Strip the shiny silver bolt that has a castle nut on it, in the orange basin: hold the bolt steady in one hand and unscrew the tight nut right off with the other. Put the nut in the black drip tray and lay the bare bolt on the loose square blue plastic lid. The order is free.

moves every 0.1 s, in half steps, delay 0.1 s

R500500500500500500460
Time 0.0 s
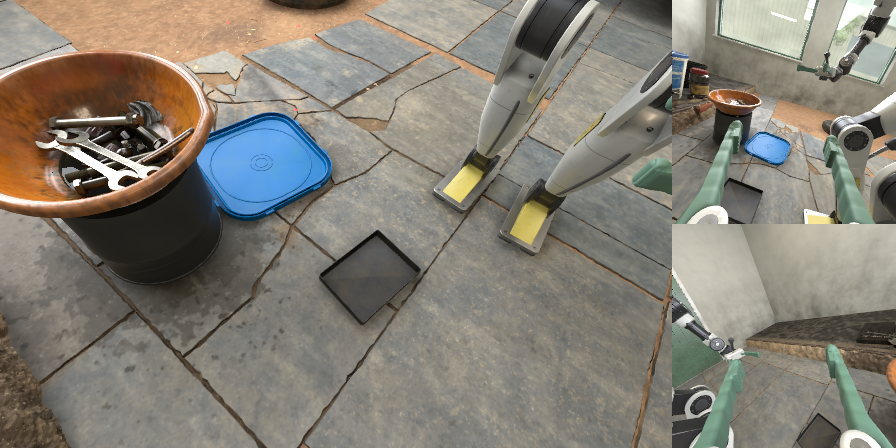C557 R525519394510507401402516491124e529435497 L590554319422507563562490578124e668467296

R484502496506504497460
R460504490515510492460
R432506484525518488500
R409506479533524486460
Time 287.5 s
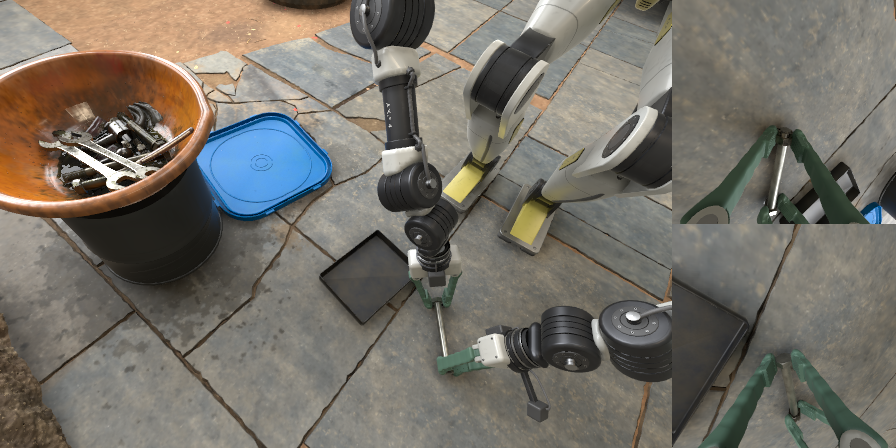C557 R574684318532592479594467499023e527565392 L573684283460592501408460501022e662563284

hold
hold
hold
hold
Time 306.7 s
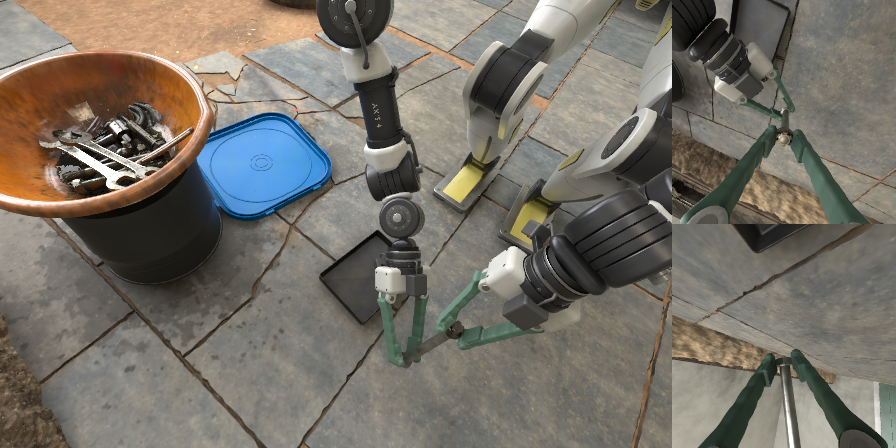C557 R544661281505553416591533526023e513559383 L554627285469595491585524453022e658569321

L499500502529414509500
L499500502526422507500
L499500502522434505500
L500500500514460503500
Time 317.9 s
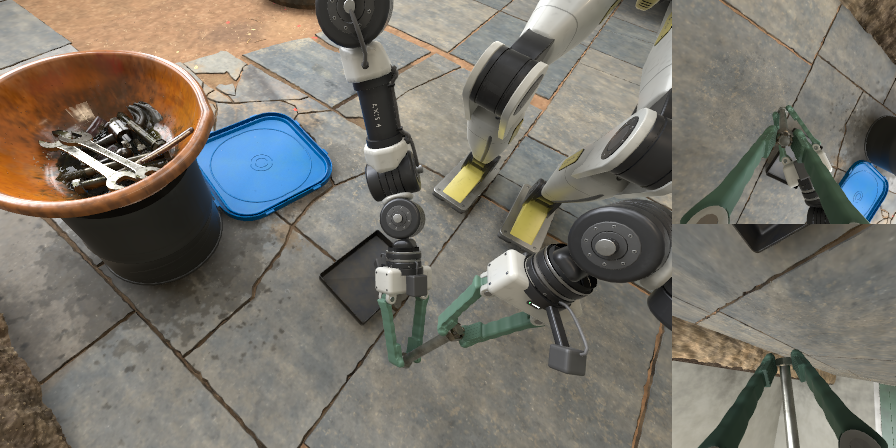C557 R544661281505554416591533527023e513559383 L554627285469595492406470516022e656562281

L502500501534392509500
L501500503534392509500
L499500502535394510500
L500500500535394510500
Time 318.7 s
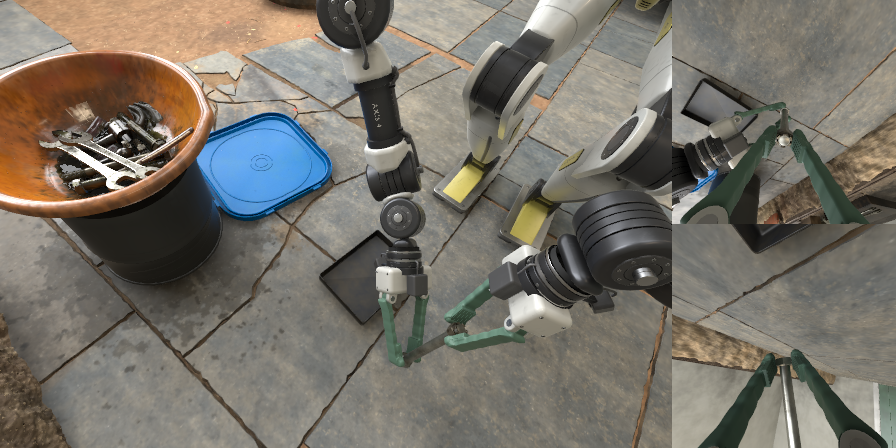C557 R545661281505554416590533526023e513559383 L555627285469595492487487402022e661569309

L498500504535394510500
L498498504535394510500
L498498504535394510500
L498498504535394510500
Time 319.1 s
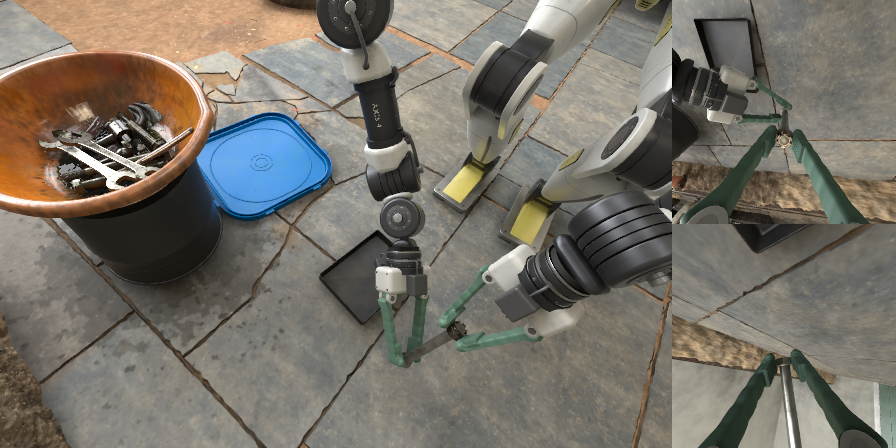C557 R545661281505554416591533526023e513559383 L555627285468595492569517429022e660569320

L496498503535394510500
L496500503534394509500
L496498503532404508500
L497498501527420505500
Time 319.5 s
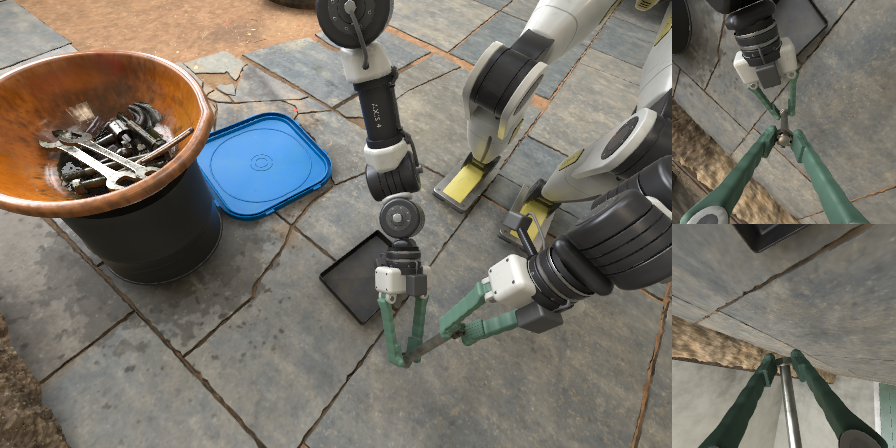C557 R544661281505554416591533526023e513559383 L555627285468594491595532503022e655568328

L497498501516452504500
hold
hold
hold
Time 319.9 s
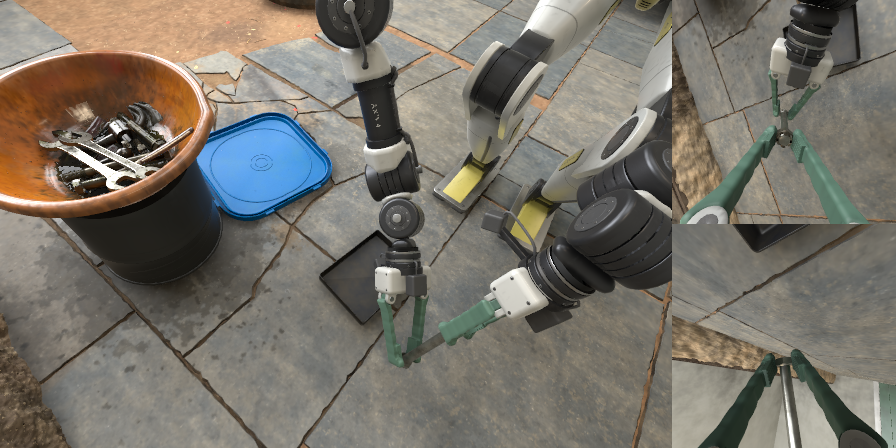C557 R544660281505553416591533526023e512559383 L555627285468594491588533534022e653568330

hold
hold
hold
hold
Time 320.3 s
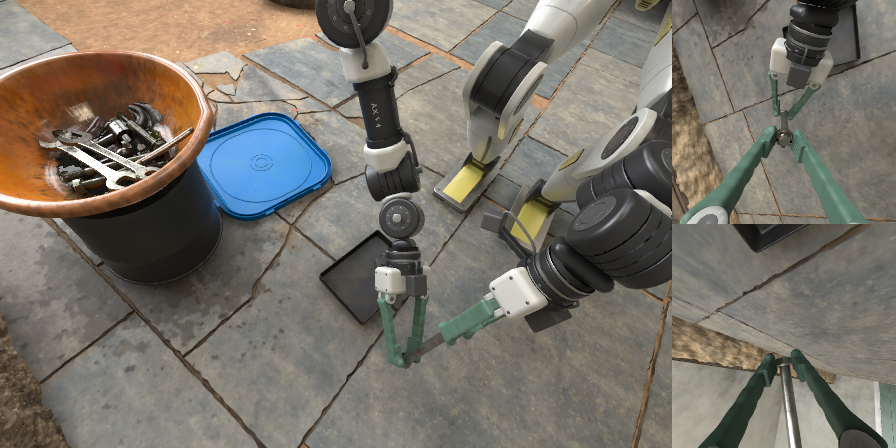C557 R544660281505554416591532526023e512559383 L555627285468594491588533534022e653568330

hold
L499500502500500500518
hold
hold
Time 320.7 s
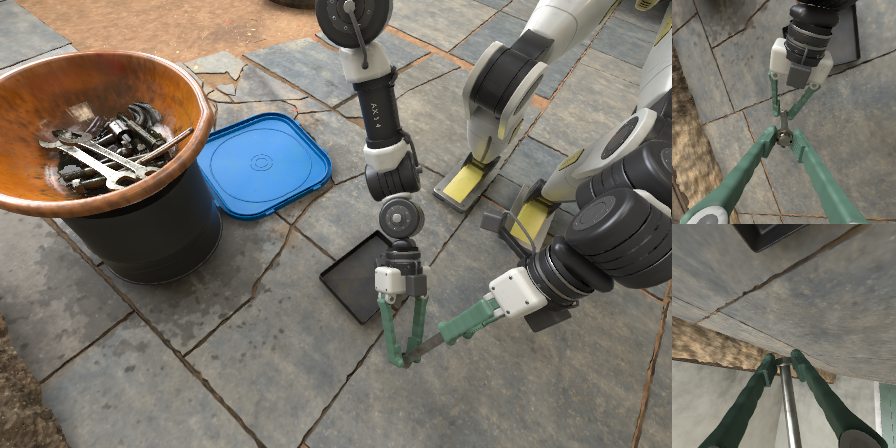C557 R544661281505554416591532526023e512559383 L555627285469595491588533533022e653568329

hold
hold
hold
L500500500496514498500
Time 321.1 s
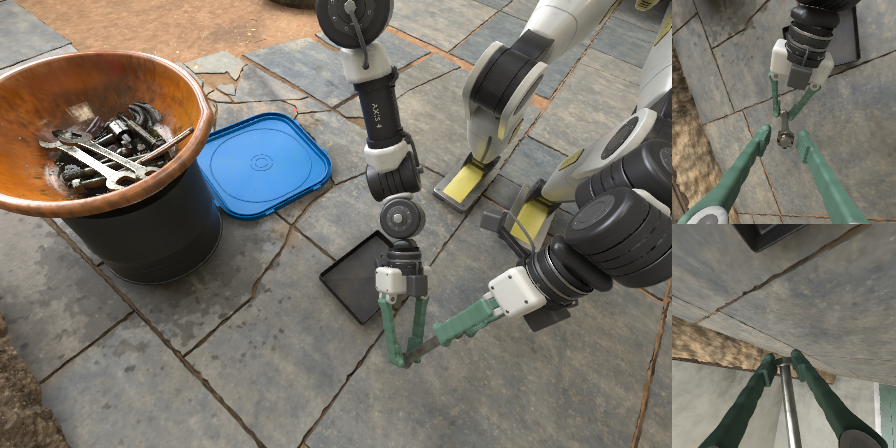C557 R544661281505554416591533526023e513559383 L555627286468595491588533533040e653568330

L500500500485546494500
L501500498474576493500
L501498498468594492500
L500498500466604491500
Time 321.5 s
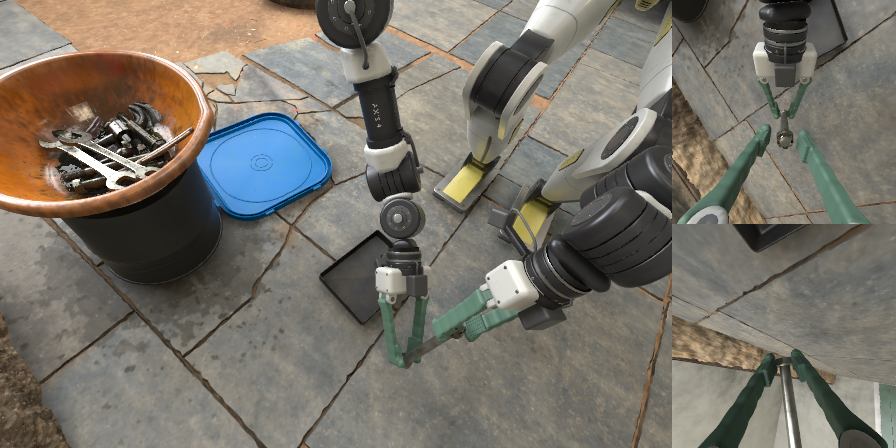C557 R544661281505554416591533526023e513559383 L555627285469595491595531502040e656568325

L500500500466608491500
L500500500466608491500
L500500500466606491500
L498500499466606491500
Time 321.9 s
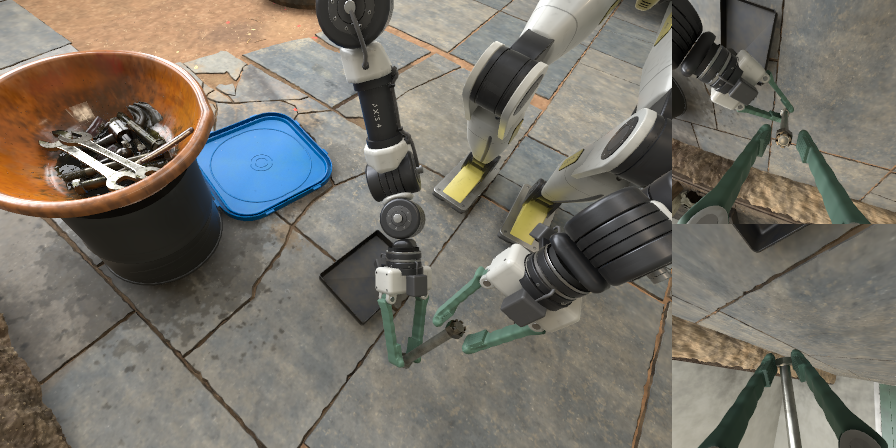C557 R544661281505554416591533526023e513559383 L555627285469595491560512421040e661569316

L500500500466606491500
L499500502466606491500e499496459
L500500500467608489500
L500500500467608489500
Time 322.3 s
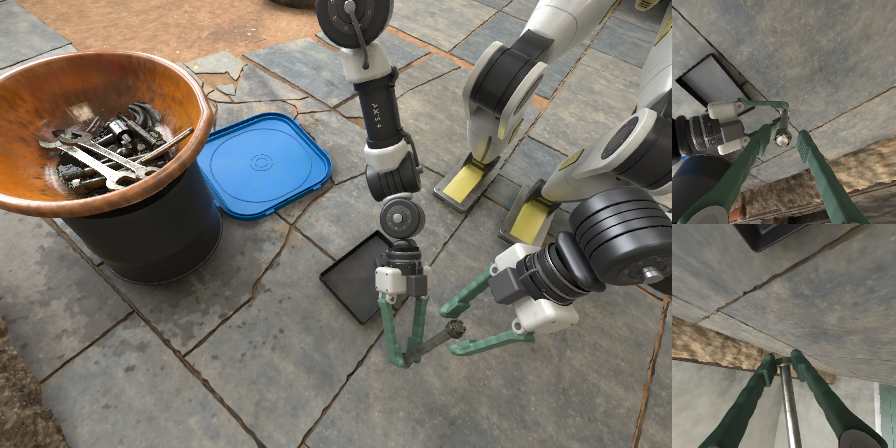C557 R544661281505554416591533526023e513559383 L555627285469595491486486402040e661568307

L499500502466606491500
L499500502466606491500
L500500500465606490500
L500500500466606491500
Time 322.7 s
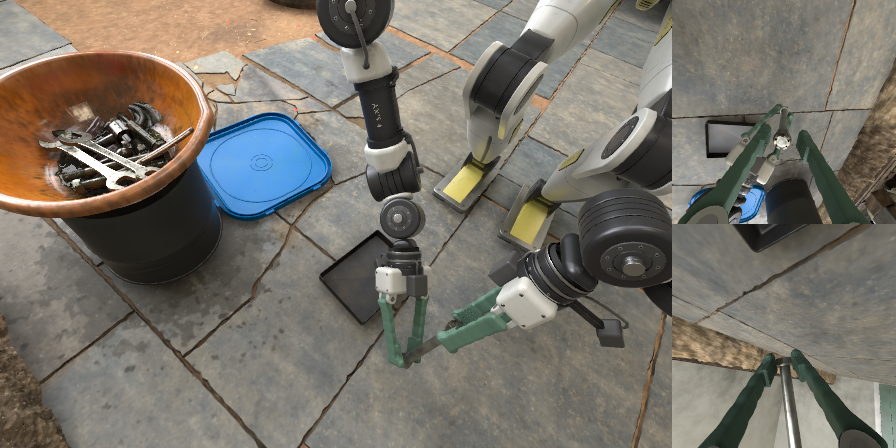C557 R544661281505554416591533526023e513559383 L555626285468594491421469447040e659566292

L500500500467606489500
L499500502467608489500
L497500501465608488500
L501502498465606488500
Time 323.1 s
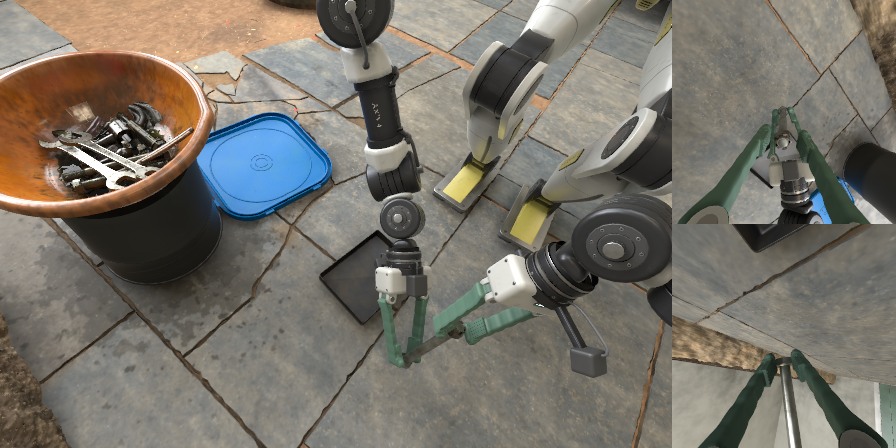C557 R544661281505554416591533526023e513559383 L555626285469594491408472528040e655559274

L500502500466606491500
L500500500466606491500
L500500500467606489500
L500500500467602489500
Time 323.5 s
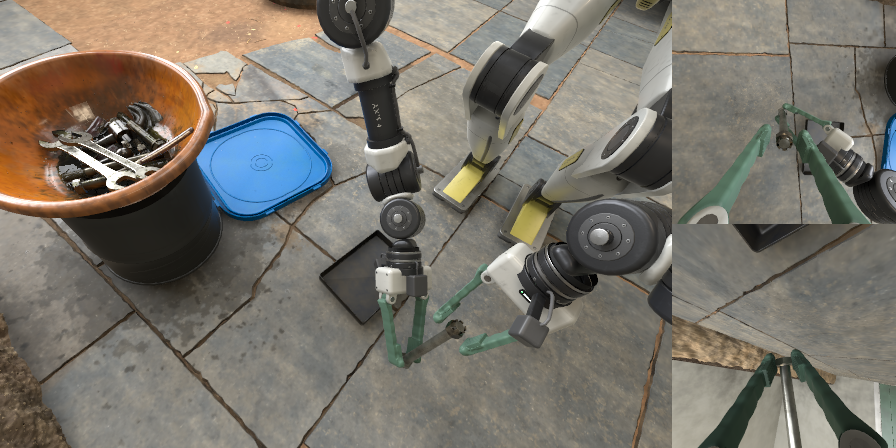C557 R544661281505554416591533526023e513559383 L555627285468594491456494590040e648549259

L501500498471592491500
L500500500479568493500
L500500500490534497500
L499500502498510499500
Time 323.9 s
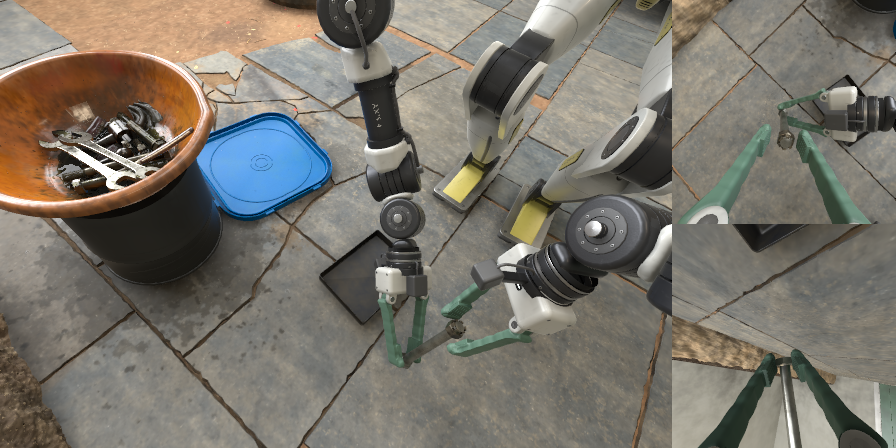C557 R544661281505554416591533526023e513559383 L555627285469595491510513599040e644543253

hold
hold
hold
hold
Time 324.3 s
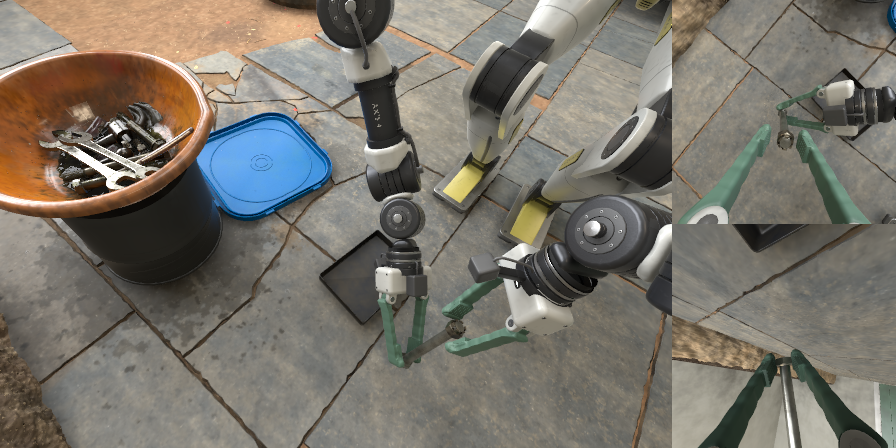C557 R544661281505554416591533526023e513559383 L555627285469595491514514598040e644542252

hold
L500500500500500500460
hold
hold
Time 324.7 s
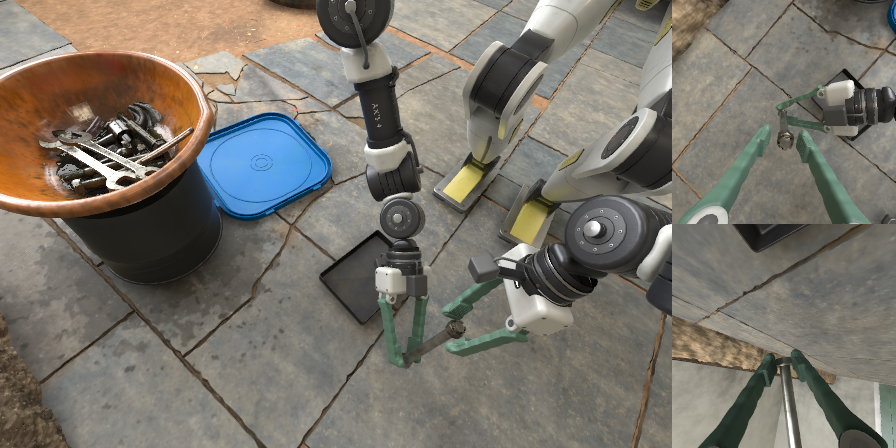C557 R544661281505554416591533526023e513559383 L555627285469595492514514598040e644542252

hold
hold
hold
hold
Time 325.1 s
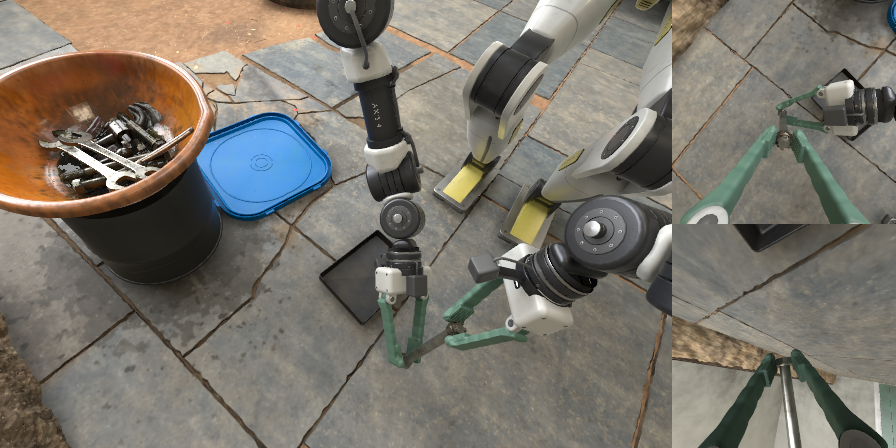C557 R544661281505554416591533526023e513559383 L555627285469595492514513598023e644542252

hold
hold
L500498500
L500498500504488502500
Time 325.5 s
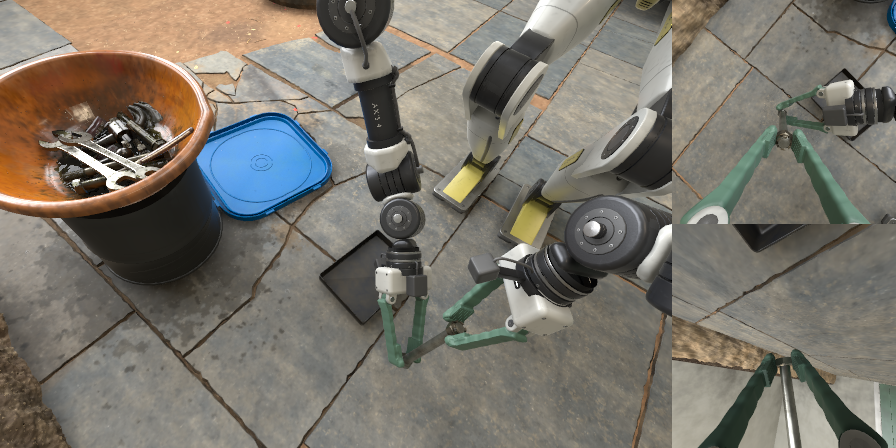C557 R544661281505554416591533526023e513559383 L555627285469595492514513598022e644542252

L500498500514458503500
L500498500524428506500
L500500500531406510500
L502500501534396509500
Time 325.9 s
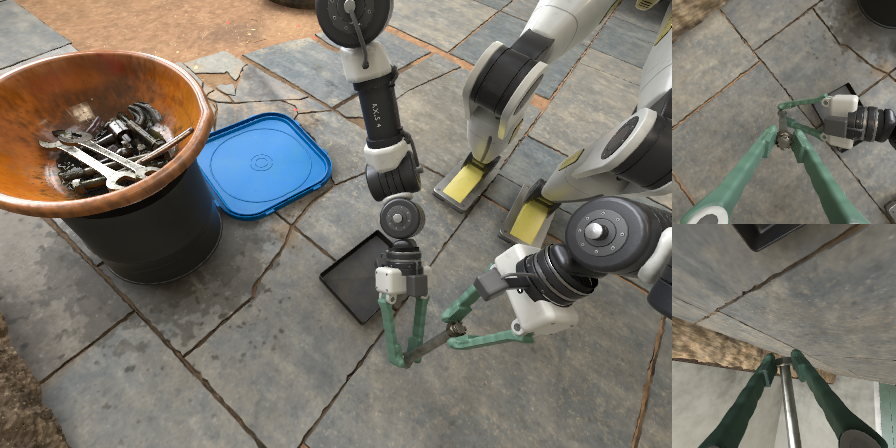C557 R544660281505554416591532526023e512558383 L555627285469595492477501597022e648548258

L502500501536392508500
L499500502536392508500
L499500502535394510500e527548580
L499498502535394510500
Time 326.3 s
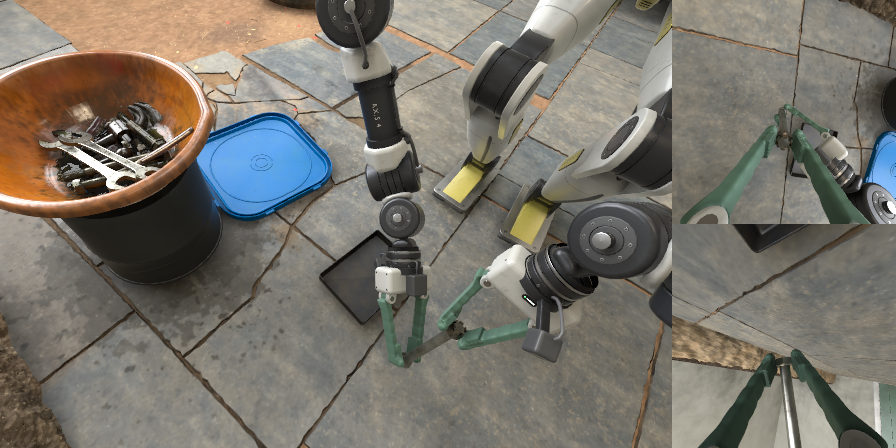C557 R544661281505554416591532526023e512559383 L555627285469595492416477549022e654558273

L501498503535392510500
L499498502535392510500
L499500502535394510500
L500498500536394508500
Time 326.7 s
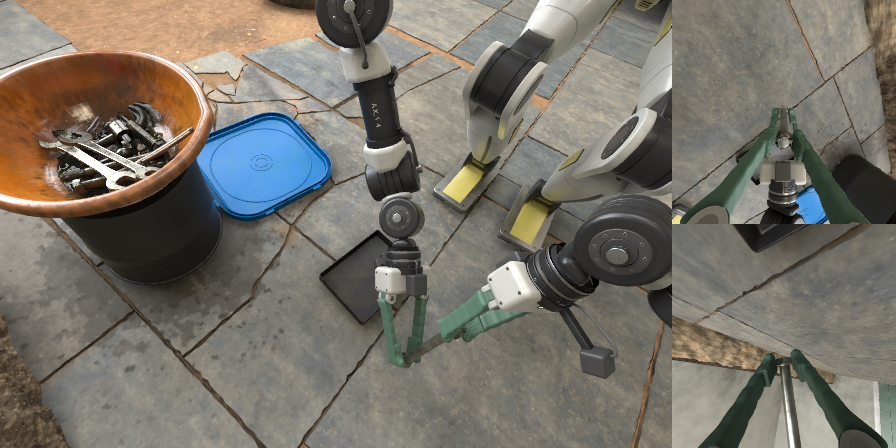C557 R544660281506554416591532527023e512559383 L555627285468594492411467469022e659565291

L500498500536392508500
L499500502535392507500
L499500502534392509500
L499498502535394510500
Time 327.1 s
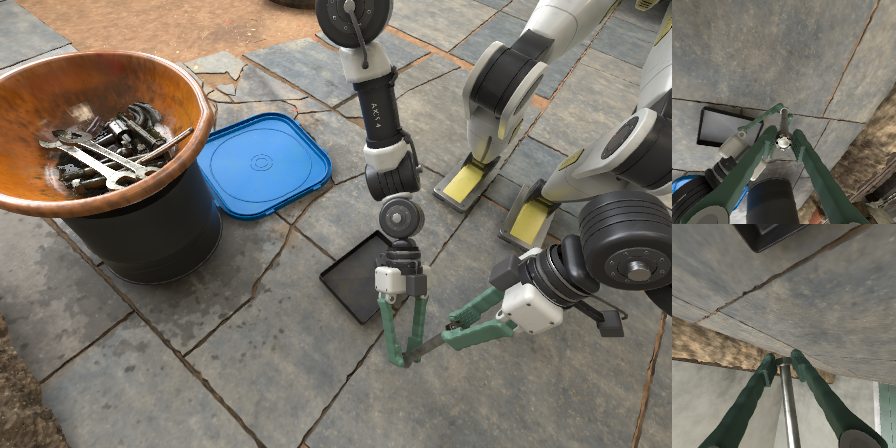C557 R544661281505554416591533527023e513559383 L555627285469595491464480409022e661568306

L499498502535394510500
L498498504535394510500
L498498504535392510500
L498498504535392510500
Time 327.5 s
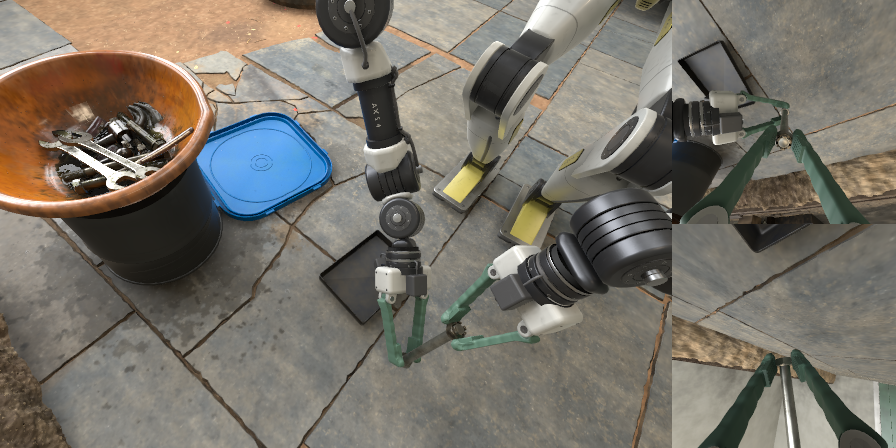C557 R544661281505554416591533527023e513559383 L555627285469595491541505409022e661569316

L497498501535394510500
L497498501535394510500
L497498501535392510500
L498500504535396510500
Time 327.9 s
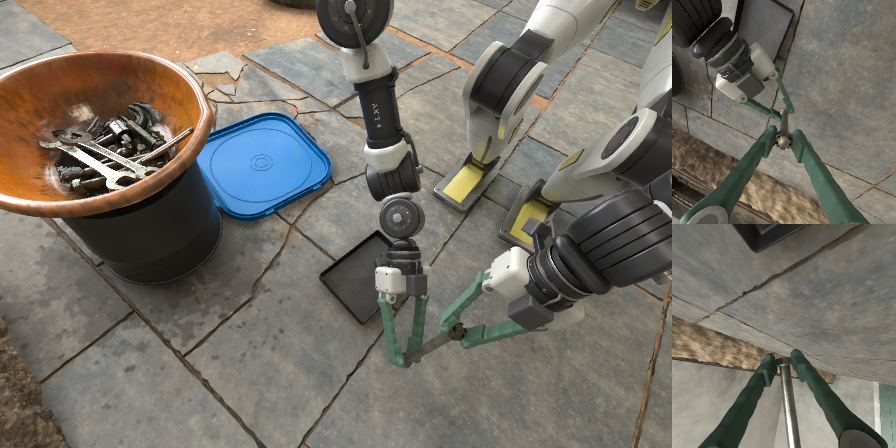C557 R544660281505554416591533526023e513559383 L555626285469595491591528469022e658568323

L499500502532408508500
L499498502524428506500
L497498501512462502500
hold
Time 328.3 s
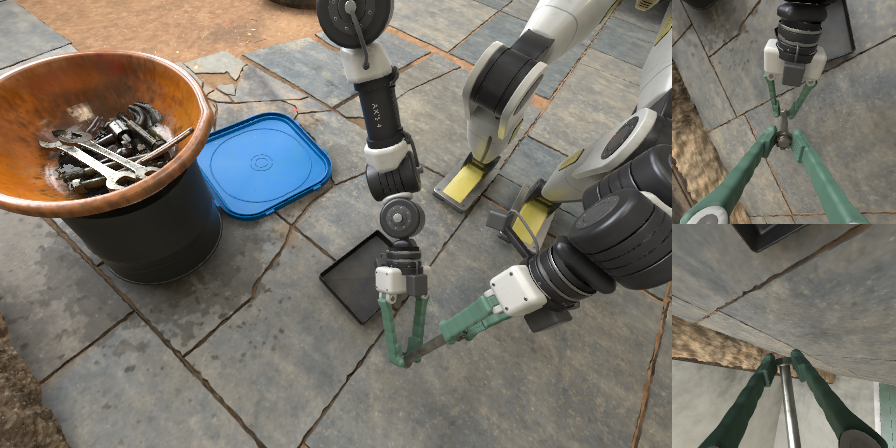C557 R545660281505553416591533526023e513559383 L555626285468594491589533533022e654568329

L499500502
L499500502
hold
hold
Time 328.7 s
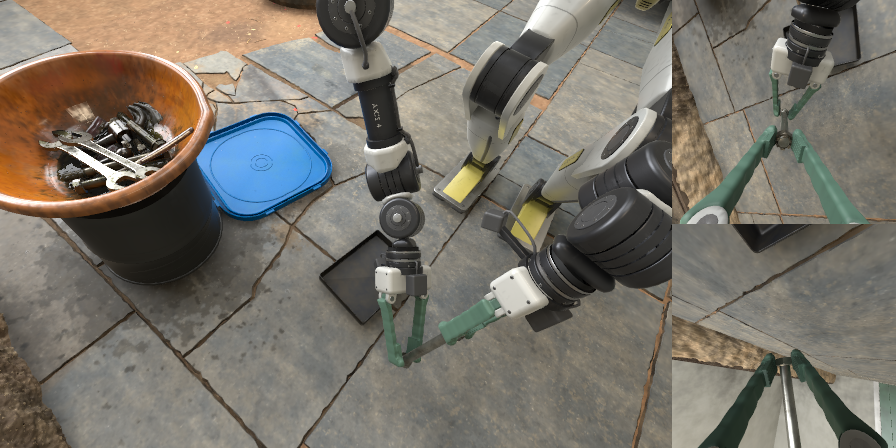C557 R544661281505553416591533526023e513559383 L555626285468594491588533534022e654568329

hold
hold
hold
hold
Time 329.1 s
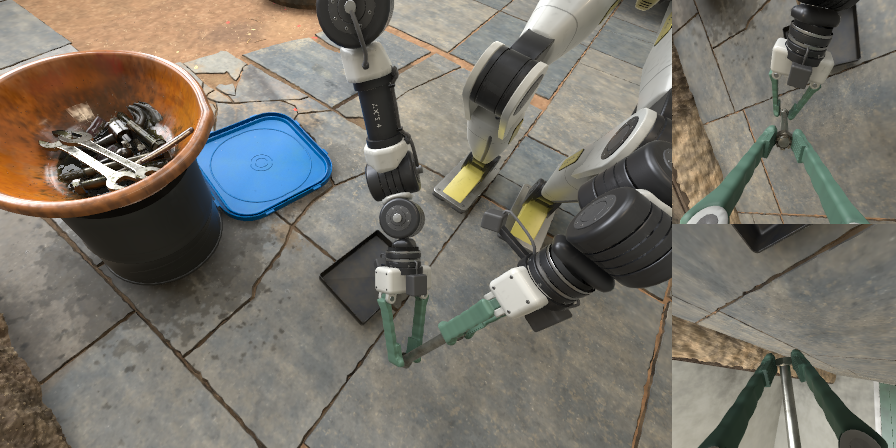C557 R544661281505554416591533526023e513559383 L555626285468594491588533534022e654568329

hold
hold
hold
hold
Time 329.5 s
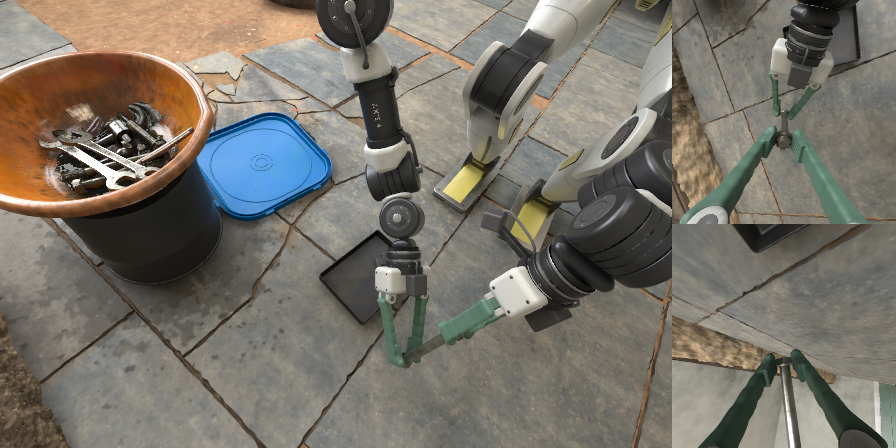C557 R544661281505554416591533526023e513559383 L555626285468594491588533533022e654568329

hold
hold
hold
hold
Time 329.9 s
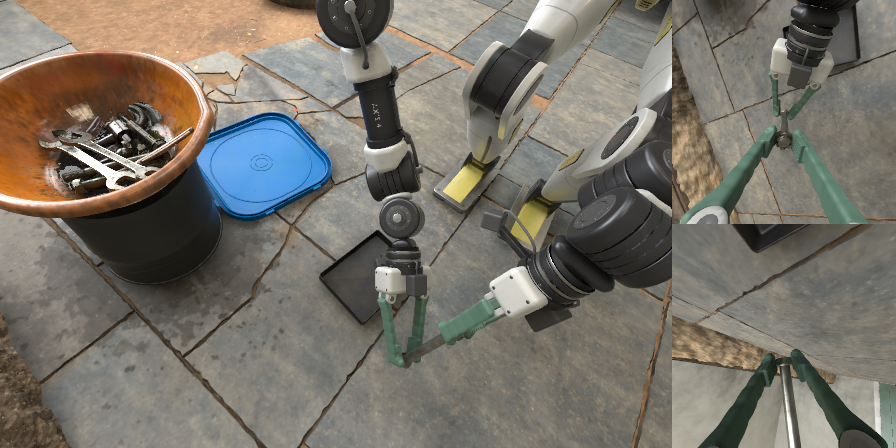C557 R544661281505554416591533526023e513559383 L555626285468594491588533533022e654568329

hold
hold
hold
hold
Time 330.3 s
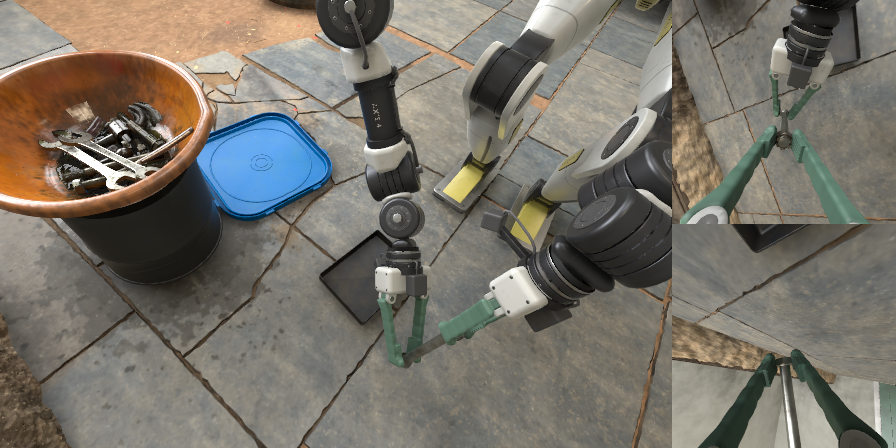C557 R544661281505554416591533526023e513559383 L555626285468594491588533533022e654568329

hold
hold
hold
hold
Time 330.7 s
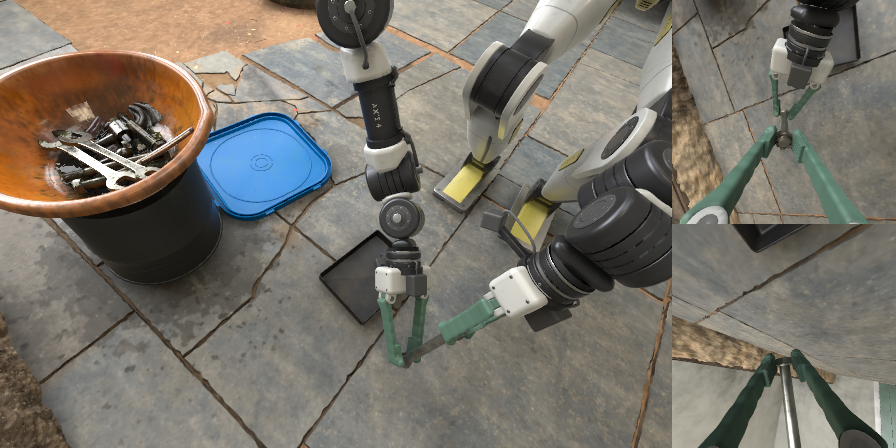C557 R544661281505554416591533526023e513559383 L555626285468594491588533533022e654568329

hold
hold
hold
hold
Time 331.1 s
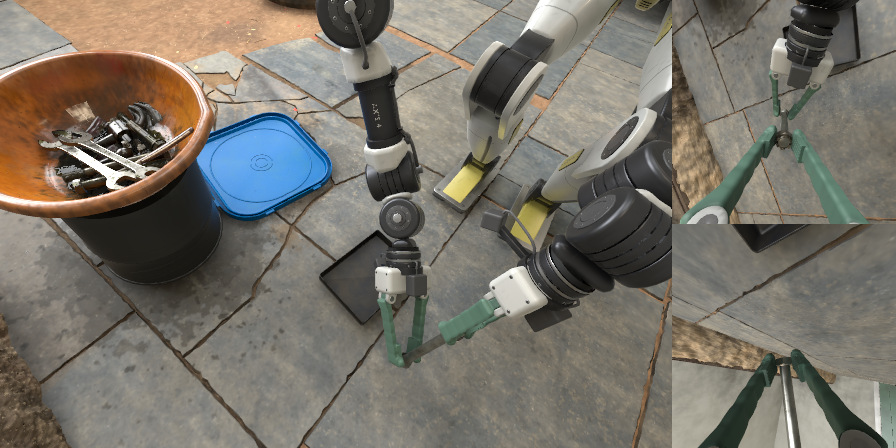C557 R544661281505554416591533526023e513559383 L555626285468595491588533533022e654568329

hold
hold
hold
hold
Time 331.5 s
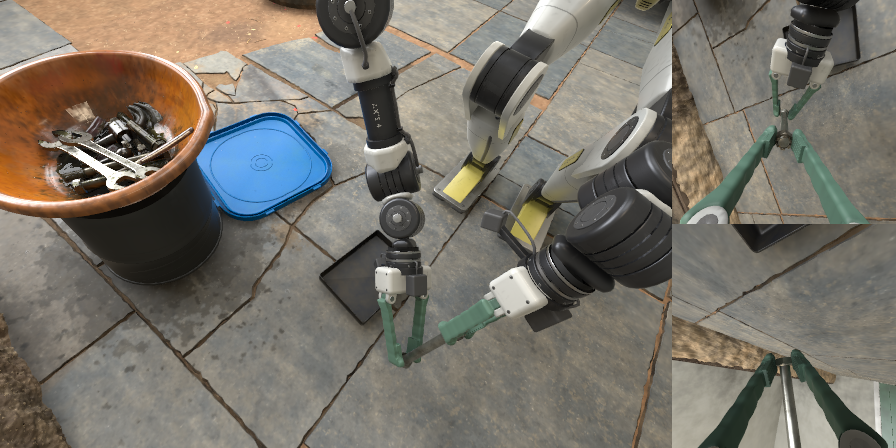C557 R544661281505554416591533526023e513559383 L555626285468595491588533533022e654568329

hold
hold
hold
hold
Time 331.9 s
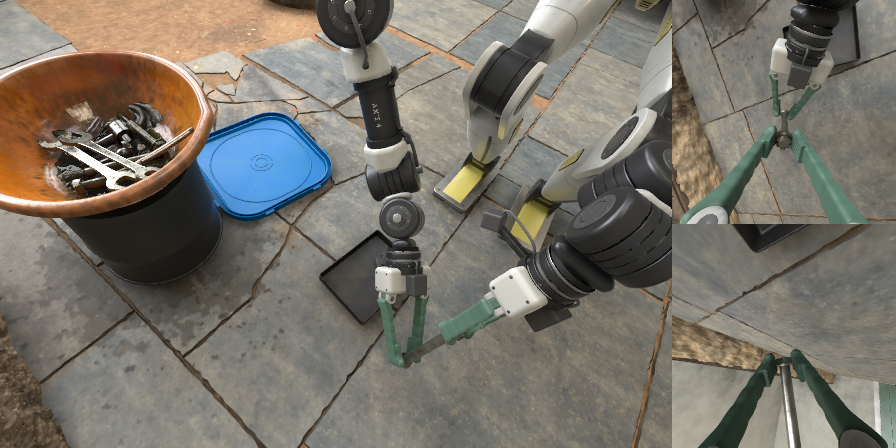C557 R544661281505554416591533526023e513559383 L555626285468594491588533533022e654568329

hold
hold
hold
hold
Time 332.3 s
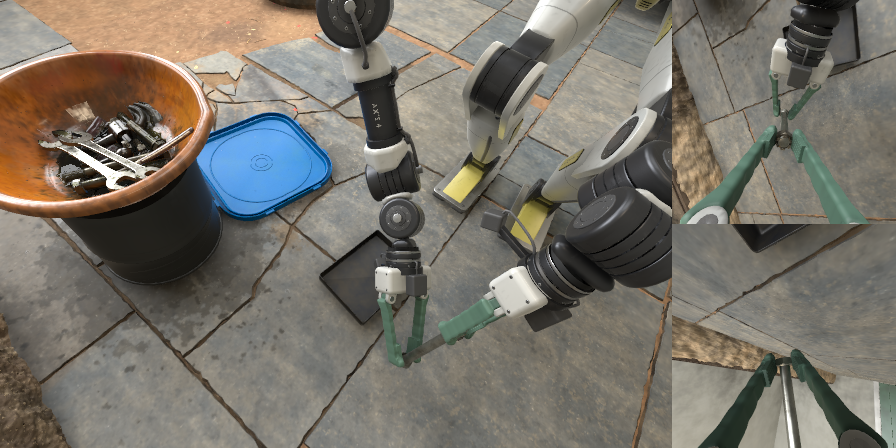C557 R544661281505554416591533526023e513559383 L555626285468595491588533533022e654568329

hold
hold
hold
hold
